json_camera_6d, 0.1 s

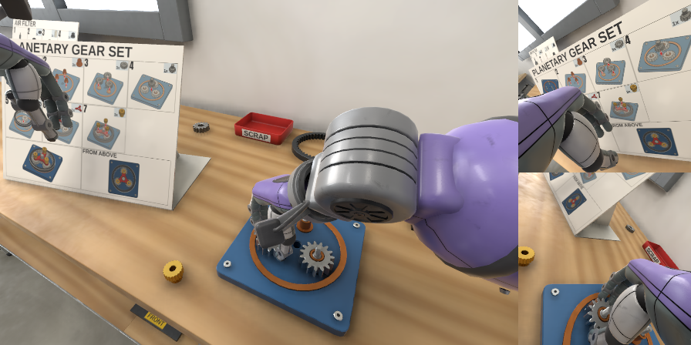R 19 100 367, -1 80 60, -44 -54 72, 42, tips 16 17 124, 24 75 126, 6 74 125, -10 43 56. L -319 -73 370, -1 81 59, 33 56 -76, 28, tips 15 -25 125, 24 -68 126, 6 -68 125, -10 -40 66. Base. Head 26 36. Camera 334, 0 -80 -59
{"right": {"position": [0.019, 0.100, 0.367], "rotation": [-0.900, 0.251, -0.357, -0.436, -0.540, 0.720], "gripper": 0.042, "thumb": [0.016, 0.017, 0.124], "index": [0.024, 0.075, 0.126], "middle": [0.006, 0.074, 0.125], "ring": [-0.010, 0.043, 0.056]}, "left": {"position": [-0.319, -0.073, 0.370], "rotation": [0.945, -0.189, 0.267, 0.327, 0.561, -0.761], "gripper": 0.028, "thumb": [0.015, -0.025, 0.125], "index": [0.024, -0.068, 0.126], "middle": [0.006, -0.068, 0.125], "ring": [-0.010, -0.040, 0.066]}, "base": [0.000, 0.000, 0.000], "head": [0.452, 0.637]}

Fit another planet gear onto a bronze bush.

{"right": {"position": [0.019, 0.100, 0.367], "rotation": [-0.899, 0.251, -0.358, -0.437, -0.539, 0.720], "gripper": 0.045, "thumb": [0.016, 0.016, 0.124], "index": [0.024, 0.077, 0.126], "middle": [0.006, 0.076, 0.125], "ring": [-0.010, 0.043, 0.056]}, "left": {"position": [-0.319, -0.073, 0.370], "rotation": [0.945, -0.189, 0.267, 0.327, 0.561, -0.761], "gripper": 0.028, "thumb": [0.015, -0.025, 0.125], "index": [0.024, -0.068, 0.126], "middle": [0.006, -0.067, 0.125], "ring": [-0.010, -0.040, 0.066]}, "base": [0.000, 0.000, 0.000], "head": [0.452, 0.637]}
